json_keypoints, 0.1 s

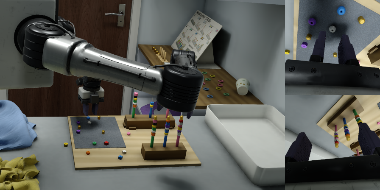R 491 -199 246, 0 0 -100, -70 71 0, 94. L 319 181 72, 0 0 -100, 100 3 0, 28. Base. Camera -179 -1295 831, 41 82 -39, 91 -40 11
{"right": {"points": [490.5, -199.1, 366.5, 531.2, -239.9, 246.8, 451.0, -158.8, 246.2]}, "left": {"points": [318.6, 180.5, 192.1, 342.7, 181.4, 72.1, 295.2, 179.9, 72.0]}, "base": [0.0, 0.0, 0.000]}

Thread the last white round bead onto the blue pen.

{"right": {"points": [490.4, -199.1, 366.5, 531.1, -239.8, 246.8, 450.9, -158.8, 246.2]}, "left": {"points": [318.6, 180.4, 176.0, 342.7, 181.4, 56.1, 295.2, 180.0, 56.0]}, "base": [0.0, -0.1, 0.000]}
